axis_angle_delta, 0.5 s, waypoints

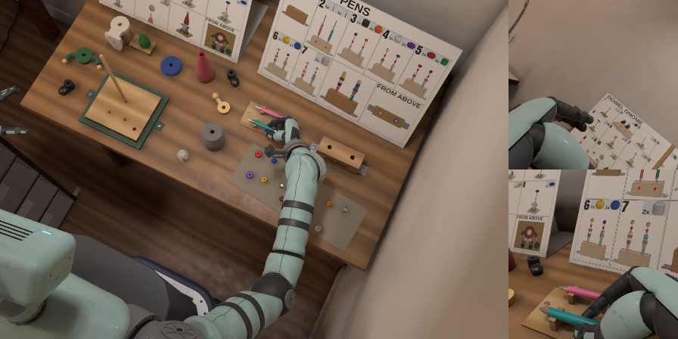R 619 -150 24, 0 71 -71, 100 0 0, 0, tips 13 30 105, 13 47 105, 5 37 60. L 350 329 210, 72 -69 -1, -69 -72 -9, 81, tips 13 10 103, 18 -89 104, 3 -89 105. Base. Camera 141 -353 1368, 26 13 -96, 44 -90 -1

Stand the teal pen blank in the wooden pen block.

right position: 0.0 -2.2 4.0; rotation: -1.00 0.00 -0.01 8.2; thumb: 0.1 1.0 -0.3; index: 0.2 -0.9 -0.3; middle: 0.0 0.0 -0.5
left position: 0.0 0.0 0.0; rotation: -0.13 -0.98 -0.18 0.3
base: 0.0 0.0 0.0
